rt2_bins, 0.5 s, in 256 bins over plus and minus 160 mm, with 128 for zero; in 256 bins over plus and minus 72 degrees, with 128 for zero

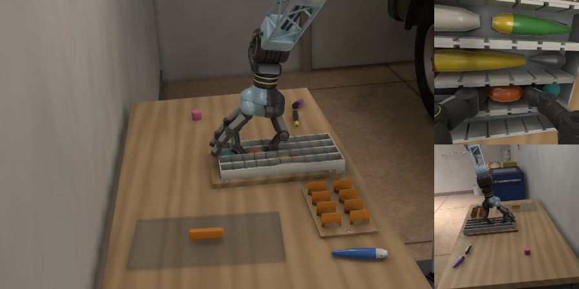R 559 -201 35, 17 -8 -98, 91 -38 18, 47, tips 0 -38 176, 30 105 171, 0 32 179, -30 105 171. Camera 1320 1208 723, -39 -84 -38, -89 45 -7

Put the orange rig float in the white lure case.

0 128 128 132 124 120 128 164 128 125 128 128 128 128 128 131 128 128 128 128
